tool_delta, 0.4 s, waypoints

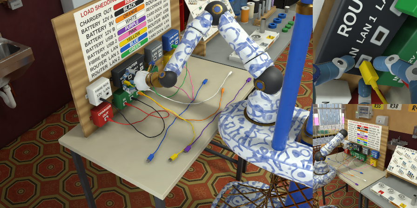R -193 789 1238, -74 37 57, 29 93 -23, 28, tips 0 -24 147, 18 11 146, -18 10 147. Base. Camera 975, -5 60 80, 100 8 0

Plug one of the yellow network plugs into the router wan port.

R503518476526497500499t500502500i500500500m500500500 B500500500
